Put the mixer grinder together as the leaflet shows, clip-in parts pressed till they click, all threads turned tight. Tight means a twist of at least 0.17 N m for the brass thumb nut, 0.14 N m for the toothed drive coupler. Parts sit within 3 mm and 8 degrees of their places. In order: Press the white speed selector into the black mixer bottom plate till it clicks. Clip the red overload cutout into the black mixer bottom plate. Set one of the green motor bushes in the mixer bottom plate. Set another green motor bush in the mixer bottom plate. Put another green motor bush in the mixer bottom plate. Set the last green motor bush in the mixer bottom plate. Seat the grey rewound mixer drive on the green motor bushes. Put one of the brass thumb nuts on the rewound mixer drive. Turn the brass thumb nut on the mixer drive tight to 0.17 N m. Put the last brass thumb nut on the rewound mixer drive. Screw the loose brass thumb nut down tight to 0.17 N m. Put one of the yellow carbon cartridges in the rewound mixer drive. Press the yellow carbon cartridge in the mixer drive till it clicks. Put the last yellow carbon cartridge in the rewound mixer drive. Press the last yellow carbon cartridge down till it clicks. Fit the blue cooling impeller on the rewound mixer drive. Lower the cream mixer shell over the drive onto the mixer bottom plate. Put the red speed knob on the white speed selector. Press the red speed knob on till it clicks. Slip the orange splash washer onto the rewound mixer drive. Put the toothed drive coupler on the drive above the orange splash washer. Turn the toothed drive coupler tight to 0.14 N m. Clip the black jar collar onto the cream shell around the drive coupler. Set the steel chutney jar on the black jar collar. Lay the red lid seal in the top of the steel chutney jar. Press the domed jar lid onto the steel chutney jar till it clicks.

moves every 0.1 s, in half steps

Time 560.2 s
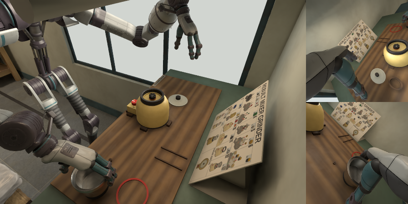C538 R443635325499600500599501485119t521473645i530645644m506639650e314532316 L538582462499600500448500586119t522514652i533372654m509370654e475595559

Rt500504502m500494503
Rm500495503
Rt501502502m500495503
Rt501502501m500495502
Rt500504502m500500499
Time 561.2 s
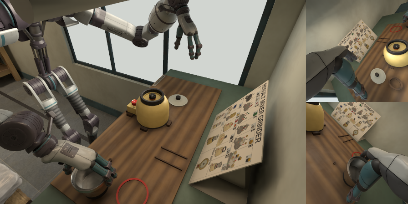C538 R443634325499600500599501485119t521483651i530645644m506633653e314532316 L538582462499600500448500586119t522514652i533372654m509370654e475595559

Rt500504502
Rt500506502
hold
Rt500505501
Rt500505501
Rt500505500
Rt500497499
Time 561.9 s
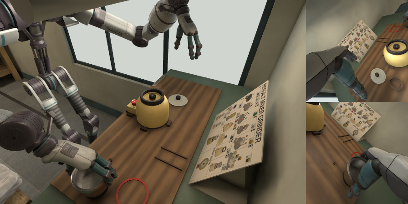C538 R443634325499600500599501485119t522494654i530645644m506633653e314532316 L538582462499600500448500586119t522514652i533372654m509370654e475595559

Rt500494499
Rt500493499
Rt500498500
Rt500502501
Rt500503501
Rt500505501
Rt500505500
hold
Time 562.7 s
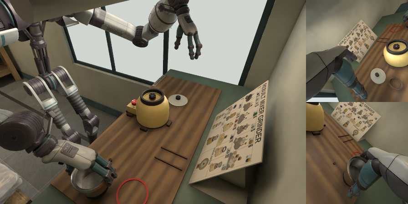C538 R443634325499600500599501485119t522494653i530645644m506633653e314532316 L538582462499600500448500586119t522514652i533372654m509370654e475595559

Rt500496499
Rt500492499
hold
Rt500499500
Rt500503501
hold
Rt500504501
Rt500505500
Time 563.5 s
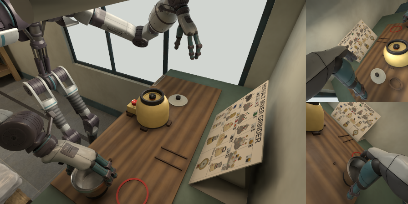C538 R443634325499600500599501485119t522491653i530645644m506633653e314532316 L538582462499600500448500586119t522514652i533372654m509370654e475595559

hold
Rt500497499
Rt500493499
Rt500493499
Rt500499500
Rt500502501
Rt500503501
hold
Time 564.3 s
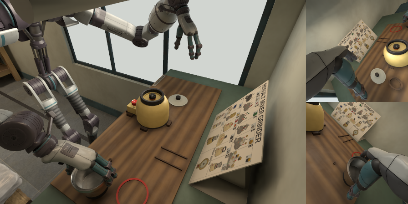C538 R443634325499600500599501485119t522490653i530645644m506633653e314532316 L538582462499600500448500586119t522514652i533372654m509370654e475595559

Rt499503500
Rt499505500
Rt500505500
Rt500495499
Rt500492499
hold
Rt501500500
Rt500503501
hold
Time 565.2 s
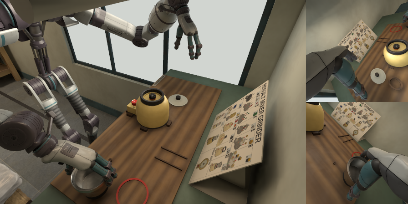C538 R443634325499600500599501485119t522489653i530645644m506633653e314532316 L538582462499600500448500586119t522514652i533372654m509370654e475595559

hold
Rt500502501
Rt500505500
hold
Rt500504500
Rt500493499
Rt500492499
Rt500494499
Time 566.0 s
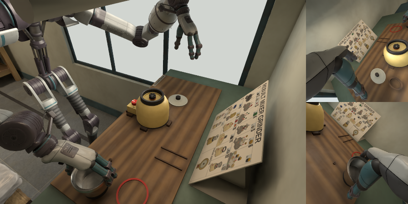C538 R443634325499600500599501485119t521488652i530645644m506633653e314532316 L538582462499600500448500586119t522514652i533372654m509370654e475595559

Rt500501500
Rt500503501
Rt500502501
Rt500501500
Rt500502500
Rt500504500
R500494500t500498500
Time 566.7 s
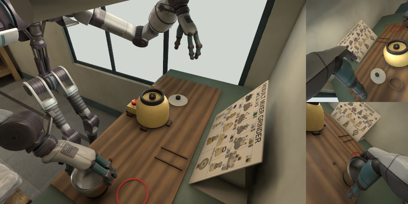C538 R443634325499600500599501485119t522493653i530645644m506633653e314532316 L538582462499600500448500586119t522514652i533372654m509370654e475595559

R502476501t500495499
R504454505t500496499
R508430511t500501500
R512416523t500501500e492472502
R521406539e503466502
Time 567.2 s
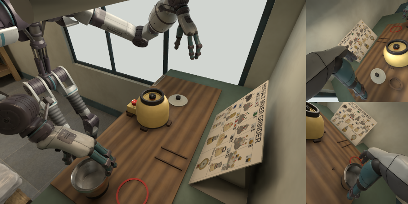C538 R445620328499600500599501485119t522490653i530645644m506634653e312528316 L538581462499600500448500586119t522514652i533372654m509370654e475595559

R532404557t500499500e518466501
R541412571e534464501
R548422582e550466501
R553432589t500501500e561460502
R555446595e571464503
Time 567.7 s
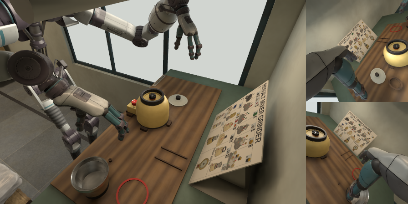C538 R456600347499600499599501485119t522489653i530645644m506633653e321520317 L538582462499600500448500586119t522514652i533372654m509370654e475595559

R557450598e578460507
R556460600t500499500e585464511
R559466604e592468515
R560472607e597468520
R560482607t500502501e603472525
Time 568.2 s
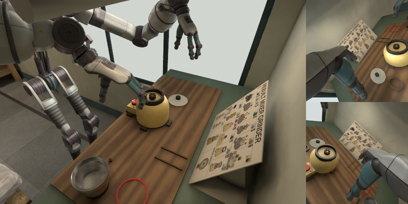C538 R470591373499600499599501485119t521488653i530645644m506633653e344511320 L538582462499600500448500586119t522514652i533372654m509370654e475595559

R561486605e602476530
R560490607e606480536
R560496607t500504500e606482541
R558500606t500501500e605488545
R556504600t500498500e598496546
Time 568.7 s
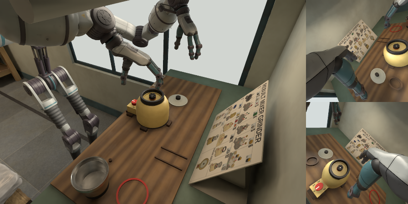C538 R485589399498600499599501485119t522492653i530645644m506633653e371505330 L538582462499600500448500586119t522514652i533372654m509370654e475595559

R550508590t500495499e587500544
R541516571t500498500e572502540
R526526549
R515522527
R506514510t500501500
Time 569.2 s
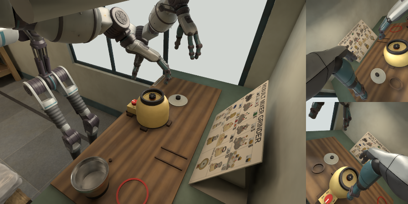C538 R493594413499600499599501485119t522489653i530645644m506633653e387507338 L538582462499600500448500586119t522514652i533372654m509370654e475595559

R501506503
hold
Rt500499500
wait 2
Rt500501500
Rt500504501
Rt500501500
Rt500499500
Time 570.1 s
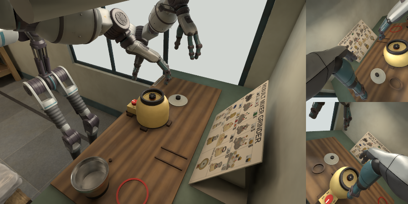C538 R493594413499600499599501485119t522491653i530645644m506633653e387507338 L538582462499600500448500586119t522514652i533372654m509370654e475595559

R497500494t500489495i500492505m500505497
R487500474500494500500t500484492i500496503m500508495
R474500451500490500500t502483491i500501500m500511493e446502465
R461500426500484500500t503485491i500508494m500511492e422504454
R451500411502480501500t500490494m500508494e405506449
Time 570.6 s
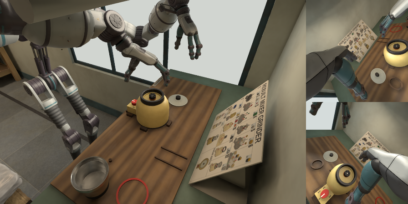C538 R488594405499600499600501491119t524472644i530644645m506645645e379508333 L538582462499600500448500586119t522514652i533372654m509370654e475595559

R445500398502476501500t497495496e390508447
R443498393502472501500t497497498e385510452
R442498390500468500500e382512457
R443500393500464500500e390522464
R444498391500462500500e393524470
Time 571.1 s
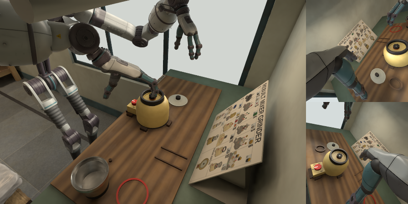C538 R474594379500600499599501517119t521468641i530648641m506649642e350511321 L538581462499600500448500586119t522514652i533372654m509370654e475595559

R442502390502460501500
R442502390502460501500
R441506392501460503500
R443510393499460502500e440544489
R445518394501462503500e456534493
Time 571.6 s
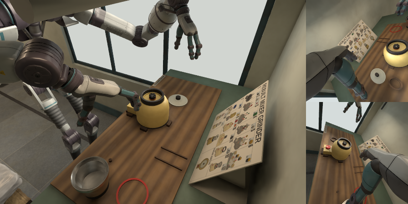C538 R460594352500600500587500550119t521468641i530649641m506649642e329522316 L538581462500600500448500586119t522514652i533372654m509370654e475594559

R446530396501464503500e466536495
R446540399501466503500e474534497
R448556404499470502500e483536497
R456564416499474502500e494530499
R464574437498478503500e505530498
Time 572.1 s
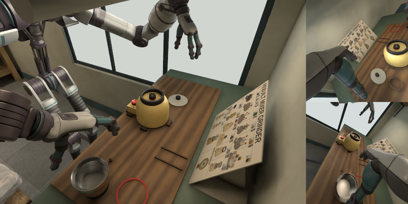C538 R447606327500600500570500572119t521468641i530649641m506649642e322531316 L538582462499600500448500586119t522514652i533372654m509370654e475595559

R478570458499482502500e514526499
R489560475499490502500
R495540488499494502500
R497522498
R500510500
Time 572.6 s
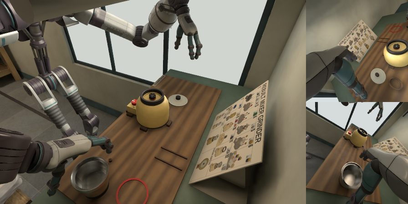C538 R444618321499600500563500578119t521468641i530649641m506649642e325536315 L538582462499600500448500586119t522514652i533372654m509370654e475595559

R500502500
hold
hold
R499530502
R498560503
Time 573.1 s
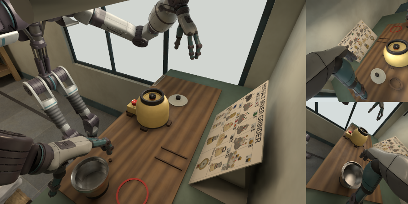C538 R443622321499600500563501578119t521468641i530649641m506649642e325536315 L538581462499600500448500586119t522514652i533372654m509370654e475594559

R496574503e509524500
R500560500e511516501
R500542500
R499530502
R500516500
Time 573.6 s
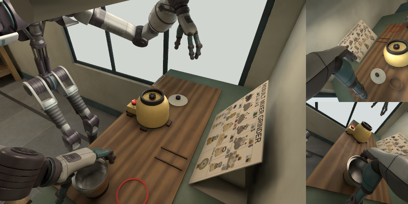C538 R443634321499600500563501578119t521468641i530649641m506649642e327541316 L538582462499600500448500586119t522514652i533372654m509370654e475594559

R500506500
hold
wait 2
Rt500504502i500497503m500496503
Rt500505503i500495504m500495504
Rt500505503i500494504m500495504
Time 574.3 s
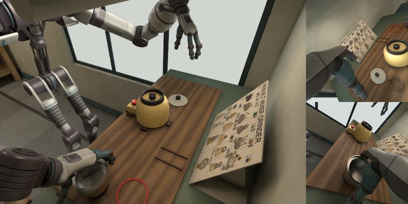C538 R443634321499600500563501578119t521471642i530646643m506646644e327541316 L538582462499600500448500586119t522514652i533372654m509370654e475594559

Ri500499501m500495504
Rt500501501m500495504
Rm500495503
Rt500502501m500494503
Rt500503502m500494503
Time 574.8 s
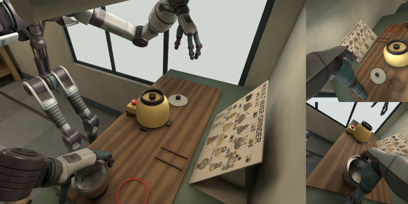C538 R443634321499600500563501578119t521474645i530646644m506638650e327541316 L538582462499600500448500586119t522514652i533372654m509370654e475594559

Rt500504502m500495503
Rm500496503
Rt500502501m500495502
Rt500502502m500495502
Rt500502502m500499500
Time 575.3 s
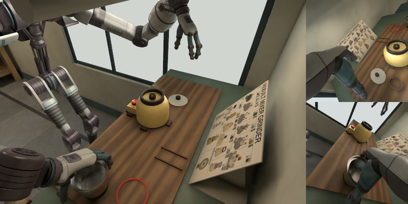C538 R443634321499600500563501578119t521478647i530646644m506631654e327541316 L538582462499600500448500586119t522514652i533372654m509370654e475594559

Rt500504502m500501500
Rt501506503
hold
Rt500504502
Rt500504502
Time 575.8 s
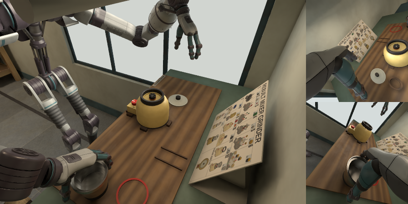C538 R443634321499600500563501578119t522484651i530646644m506632654e327541316 L538582462499600500448500586119t522514652i533372654m509370654e475594559

Rt500505502
hold
Rt500505501
Rt500505501
Rt500503501
Rt500497500
Rt500493498i500497501m500499500
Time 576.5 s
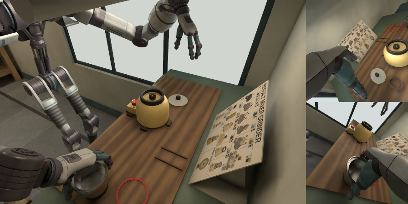C538 R443634321499600500563501578119t522490653i530645644m506632654e327541316 L538582462499600500448500586119t522514652i533372654m509370654e475594559

Rt500513502i500487505m500492501
Rt501539504i499472509m500482501
Rt502555501i499465509m500478501
Rt501549500i499468507m500481501
hold
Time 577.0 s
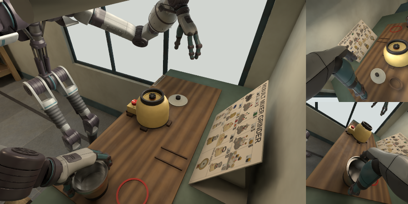C538 R443634321499600500563501578110t522500655i529636648m505625654e327541316 L538582462499600500448500586119t522514652i533372654m509370654e475594559

Rt501545500m501481501
hold
hold
hold
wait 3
R497498501
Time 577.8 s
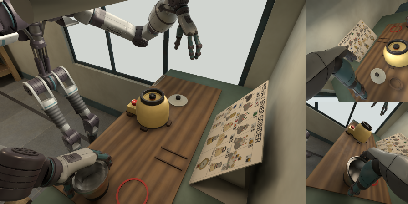C538 R443634321499600500563501578113t521498655i530636648m505626654e328541316 L538582462499600500448500586119t522514652i533372654m509370654e475594559

R497492501
R500482500
R502472501
R502470501i499474506
R502476501t500548499i499477505
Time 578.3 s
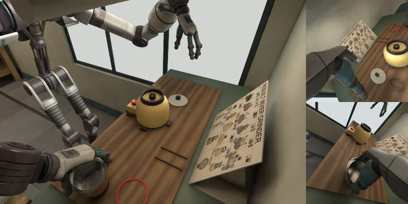C538 R443629321499600500563501578110t522498655i530631650m505625655e326540316 L538582462499600500448500586119t522514652i533372654m509370654e475594559

R503480499
R500486500
hold
hold
R500498500
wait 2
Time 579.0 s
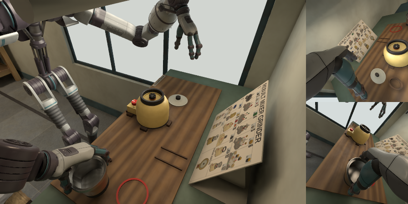C538 R443627321499600500563501578109t522499655i530632649m505626655e326539316 L538582462499600500448500586119t522514652i533372654m509370654e475594559

R503474504e498486499
R506450510e498476499
R512422523e496468500
R518416538e500468500
R528414552m502480500e509468500
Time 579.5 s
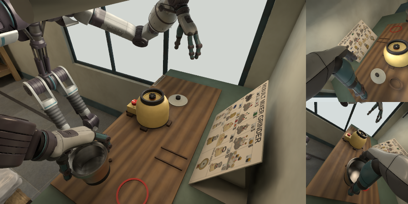C538 R446612326499600500563501578109t522499655i530632649m505626655e325534316 L538581462499600500448500586119t522514652i533372654m509370654e475594559

R537422564499500502500e522472501
R545430575499500502500e533470502
R546440581e541466505
R546450585499500502500
R549454589499500502500
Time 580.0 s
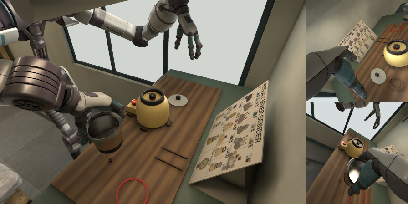C538 R457597346497600498563503578109t522499655i530632649m505626655e333526316 L538581462500600500448500586119t522514652i533372654m509370654e475594559

R551464593e561476509
R553470594499500502500e567474512
R554474596499500502500i498477505e567472515
R551482597499500502500e573478518
R552488596499500502500e573478520
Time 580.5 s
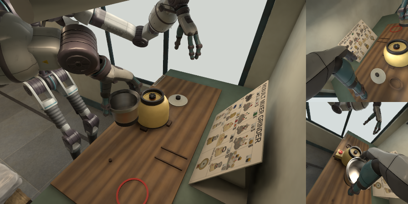C538 R470591369495600497563506578109t522499655i530632649m505626655e350519320 L538582462499600500448500586119t522514652i533372654m509370654e475594559

R552494596e576480524
R554494596500500500500e578480528
R554496596500500500500e581484531
R553500598499500502500e581482536
R552498596e579480539
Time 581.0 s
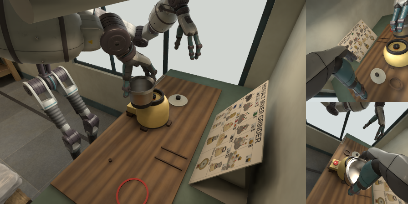C538 R483590394492600496563508578109t522499655i530632649m505626655e370515327 L538581462499600500448500586119t522514652i533372654m509370654e475595559

R549496592e576484540
R545500583500500500500i497478505m502479501e570492539
R536498566e557492534
R527494550
R513500526
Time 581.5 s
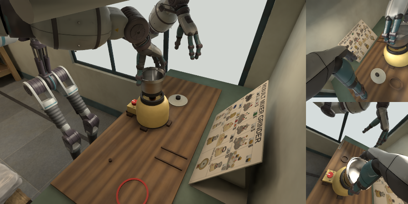C538 R493591411492600495563509577109t522500655i529633649m505626655e386511336 L538582462499600500448500586119t522514652i533372654m509370654e475594559

R504500509
hold
hold
hold
hold
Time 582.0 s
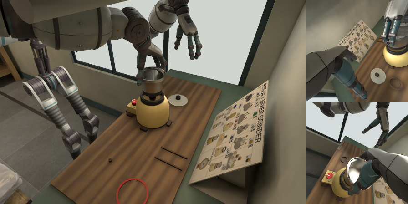C538 R493590411492600495563508578109t522500655i529633649m505626655e387512337 L538582462499600500448500586119t522514652i533372654m509370654e475595559

R499506497498500499500
R498514495
hold
hold
R500498500
